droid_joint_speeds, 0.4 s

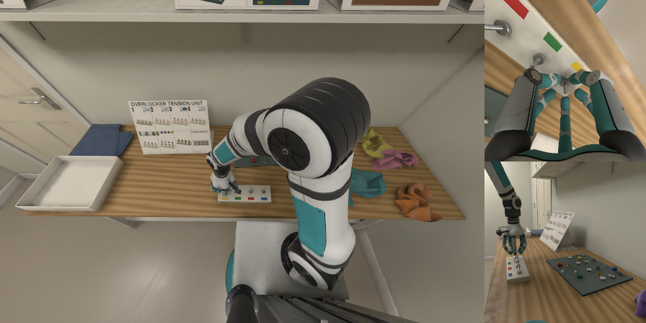R joints -45 19 128 0 33 -37, 345 291 65, 0 0 -100, 13 99 0, 35, tips 0 -26 146, 24 -8 147, 15 20 146, -15 20 147, -24 -8 147. Torso joints 668. Camera 13 192 782, 57 2 -82, 5 -100 0

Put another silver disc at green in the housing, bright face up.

[0.14, -0.11, -0.09, 0.00, 0.20, -0.15, 0.78, 0.000, 0.000, 0.000, 0.000, 0.000, 0.000, 0.000, 0.000, 0.000, 0.000, 0.000, 0.000, 0.000, 0.000, 0.000, 0.000]
